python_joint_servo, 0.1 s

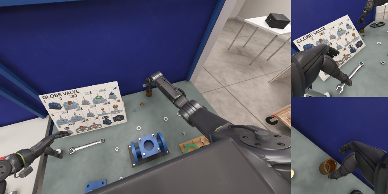R joints 38 18 -29 59 21 -53 17, 657 -224 93, 0 0 -100, 100 1 0, 72, tips 13 -3 104, 20 81 106, 5 81 105, -8 34 56, -18 33 50. L joints -28 37 23 120 77 -62 -18, 360 302 181, 0 -40 -92, -93 33 -14, 81, tips 13 10 103, 18 -89 104, 3 -90 105, -11 -90 102, -24 -88 86. Torso joints 861. Base. Head -18 53. Camera 123 -22 723, 57 -19 -80, -31 -95 0
right.servo_j([0.664, 0.314, -0.507, 1.029, 0.361, -0.918, 0.294])
right.gripper.move(0.072)
right.move_thumb(0.013, -0.003, 0.104)
right.move_index(0.020, 0.081, 0.106)
right.move_middle(0.005, 0.081, 0.105)
right.move_ring(-0.008, 0.034, 0.056)
right.move_little(-0.018, 0.033, 0.050)
left.servo_j([-0.491, 0.646, 0.407, 2.102, 1.352, -1.088, -0.307])
left.gripper.move(0.081)
left.move_thumb(0.013, 0.010, 0.103)
left.move_index(0.018, -0.089, 0.104)
left.move_middle(0.003, -0.090, 0.105)
left.move_ring(-0.011, -0.090, 0.102)
left.move_little(-0.024, -0.088, 0.086)
torso.move(0.861)
base.move(0.000, 0.000, 0.000)
head.move(-0.317, 0.924)

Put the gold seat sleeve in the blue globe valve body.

right.servo_j([0.663, 0.302, -0.510, 0.985, 0.356, -0.877, 0.287])
right.gripper.move(0.066)
right.move_thumb(0.013, 0.003, 0.105)
right.move_index(0.020, 0.078, 0.105)
right.move_middle(0.005, 0.079, 0.105)
right.move_ring(-0.008, 0.034, 0.055)
